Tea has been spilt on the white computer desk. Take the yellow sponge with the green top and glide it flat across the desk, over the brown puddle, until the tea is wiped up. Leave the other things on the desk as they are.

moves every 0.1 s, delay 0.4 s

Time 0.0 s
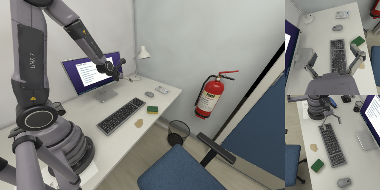C534 R471569400535564569588503453092

hold
R501501500499501501500
R502504500498502502500
R505507501497503503500
R508511501496504505500
R510514501494507506500
R512517501492509507500
R513519501492509508500
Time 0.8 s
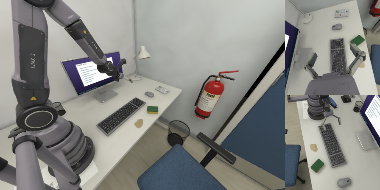C534 R471570400535566567587503451092

R513520501492510509500
R513520501491511508500
R513520502491511507500
R515521501491512507500
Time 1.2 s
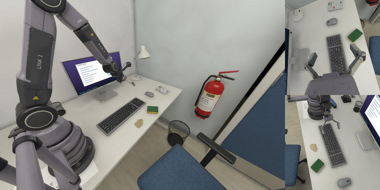C534 R476576401534575556581506442092

R517522501491513507500
R518525501491515506500
R519527502492516505500
R520528502494517502500
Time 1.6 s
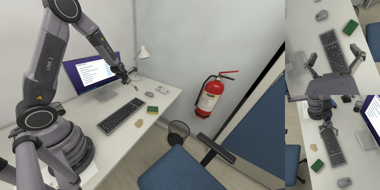C534 R482585402532586540570507429092

R521528501494517498500
R520528501494517495500
R519527501494517493500
R518526502496516491500
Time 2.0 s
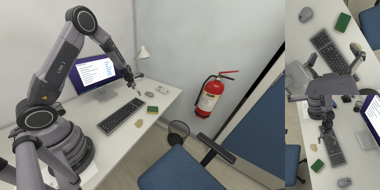C534 R490597402532592521551502414092

R518525501497515488500
R518524501499513486500
R517524501500512485500
R516523501502511485500
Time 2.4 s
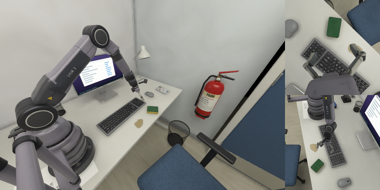C534 R498609403542590504528491404092

R516523500504510484500
R515521499506508485500
R513519499507506487500
R510514500506504489500
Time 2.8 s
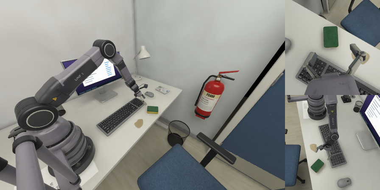C534 R506619404560580493506487401092

R506510500504503493500
R503505500503501496500
hold
hold
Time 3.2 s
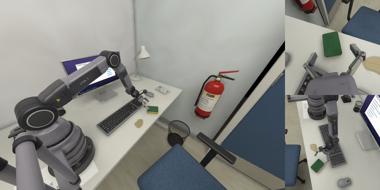C534 R512628403574567493493496400092

R501501500
R503503500
R505506500
R509511501500501500500
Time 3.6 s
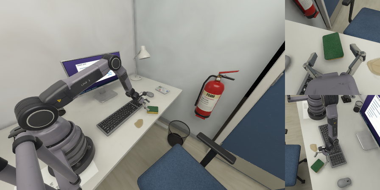C534 R513630404578563494492500400092

R513515501
R514517501
R512516500500500500460
R509513500500500500460
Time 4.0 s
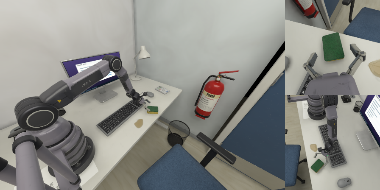C534 R515632404577563494492500400092

R506509500500500500460
R503504500500500500462
hold
R500500500
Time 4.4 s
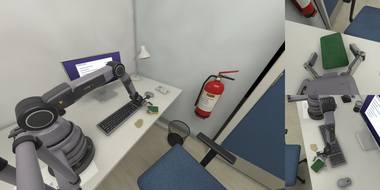C534 R521639404577563493491500400088

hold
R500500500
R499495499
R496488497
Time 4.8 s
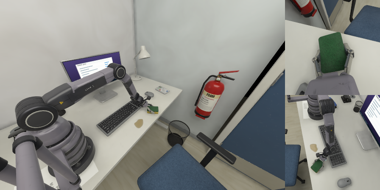C535 R521641402577563491489500401058

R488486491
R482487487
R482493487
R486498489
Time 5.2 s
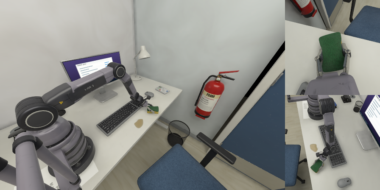C534 R521639404577563493491500400049

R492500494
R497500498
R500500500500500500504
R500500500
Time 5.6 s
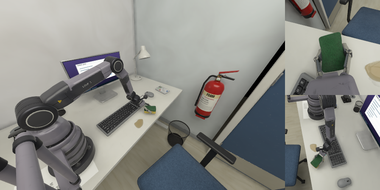C534 R515635399577563493491500400054

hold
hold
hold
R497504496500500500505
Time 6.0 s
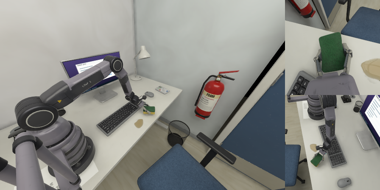C534 R513635398577563493491500400055

R493509492
R488514486
R485515482
R483511479
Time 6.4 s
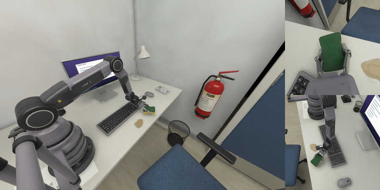C534 R513635397577563493491500400050

R481505478
R480503476
R480502476
R481501475
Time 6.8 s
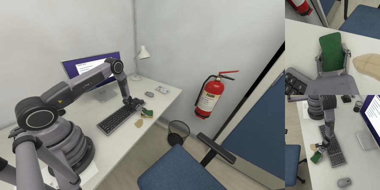C534 R508640391578563493491500400050

R481501475
R481501475
R480501476
R480501476
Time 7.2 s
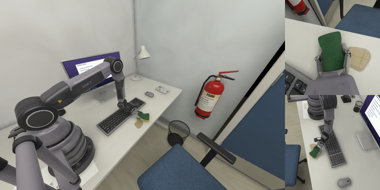C535 R499641379578563492489501401050

R482501476
R489501479
R496501484
R506501494
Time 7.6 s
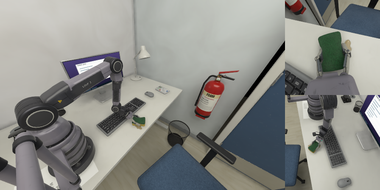C535 R490641369577563492489501401050

R514501505
R519501515
R520501521
R521501524
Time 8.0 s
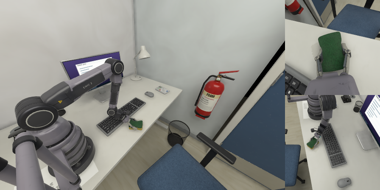C535 R487642362577563492489500401050

R521501524
R520501524
R520499525
R521495526
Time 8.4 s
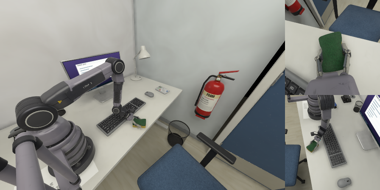C535 R494642368577563491489500401050

R523492528
R526491533
R529492538
R528499537
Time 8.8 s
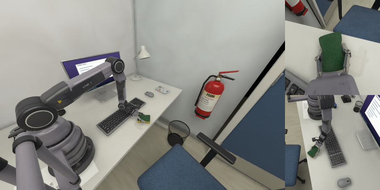C535 R503641378577563491489500401050

R524506532
R517508523
R511508514
R505505506
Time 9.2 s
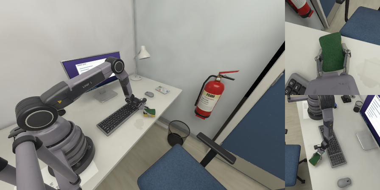C534 R515637395577563493491500400049

R502502502
hold
hold
R500501499500500500528
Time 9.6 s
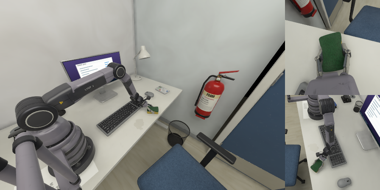C535 R521641402577563491489500401050

hold
hold
hold
hold
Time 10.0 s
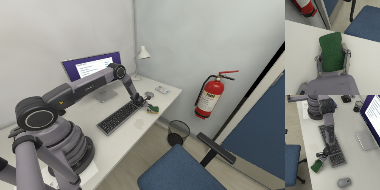C535 R521641402577563491489500401051

hold
R499499500
R498493501
R496485501500500500514
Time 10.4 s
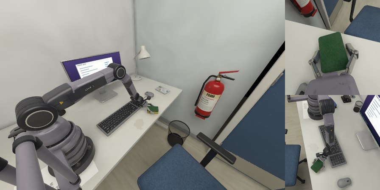C534 R522640404577563493491500400077

R492474501
R488464501
R484460502
R481463502
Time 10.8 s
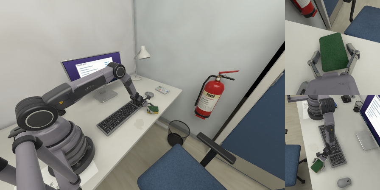C534 R521638404577563493491500400078

R484472502
R490482501
R495492500
hold
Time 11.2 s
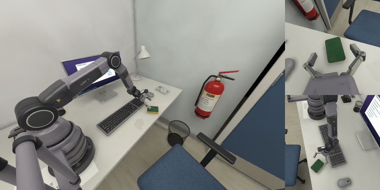C534 R515623405577563493491500400092

R500500500
hold
hold
hold
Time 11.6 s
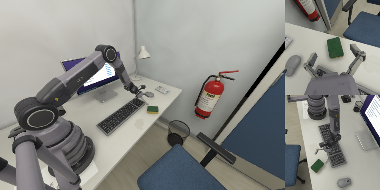C534 R511617405577563493491500400092

hold
hold
hold
hold
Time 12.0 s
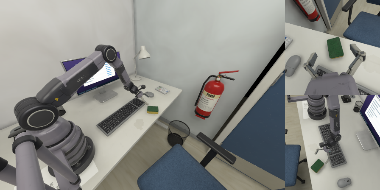C534 R511617405577563493491500400092

hold
hold
hold
hold
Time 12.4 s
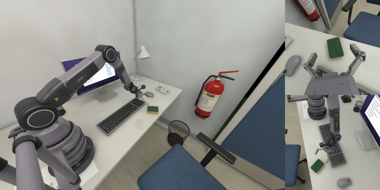C534 R511617405577563493491500400092

hold
hold
hold
hold
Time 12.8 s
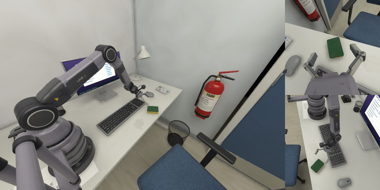C534 R511617405577563493491500400092

hold
hold
hold
hold
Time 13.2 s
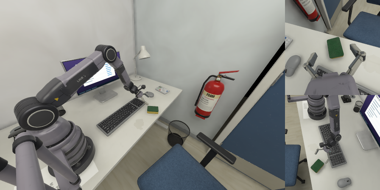C534 R511617405577563493491500400092

done
